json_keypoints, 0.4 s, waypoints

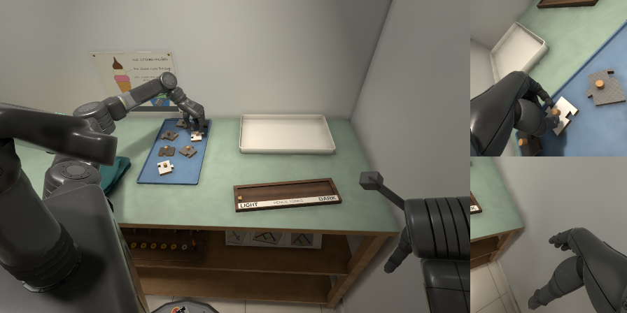R 544 -232 236, 0 0 -100, 100 0 0, 96, tips 15 -12 123, 21 106 124, 4 106 125, -13 107 122, -28 104 102. L 458 572 52, 0 0 -100, -66 75 0, 10, tips 15 -29 124, 15 -64 126, 6 -44 75, -10 -40 66, -22 -39 60. Base. Camera 165 -251 693, 37 63 -69, 85 -53 -3
{"right": {"points": [544.1, -231.8, 356.3, 485.8, -232.0, 236.5, 601.8, -232.0, 236.2], "thumb": [14.9, -12.0, 123.1], "index": [21.1, 105.6, 124.2], "middle": [3.9, 106.3, 125.3], "ring": [-12.5, 106.7, 121.6], "little": [-28.2, 104.3, 102.2]}, "left": {"points": [458.1, 571.7, 171.6, 448.3, 583.0, 51.6, 468.0, 560.4, 51.6], "thumb": [15.1, -29.0, 124.5], "index": [15.3, -64.5, 125.8], "middle": [6.2, -43.5, 74.5], "ring": [-10.1, -40.2, 66.1], "little": [-21.6, -39.0, 59.9]}, "base": [0.0, 0.0, 0.000]}

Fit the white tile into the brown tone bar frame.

{"right": {"points": [544.1, -231.8, 356.3, 485.9, -232.0, 236.4, 601.9, -231.9, 236.2]}, "left": {"points": [458.7, 574.3, 157.5, 452.3, 581.5, 37.4, 465.8, 566.1, 37.5], "thumb": [15.2, -36.5, 124.5], "index": [16.6, -53.7, 125.9], "middle": [6.2, -43.5, 74.6], "ring": [-10.2, -40.2, 65.5], "little": [-20.9, -39.0, 59.4]}, "base": [0.0, 0.1, 0.000]}
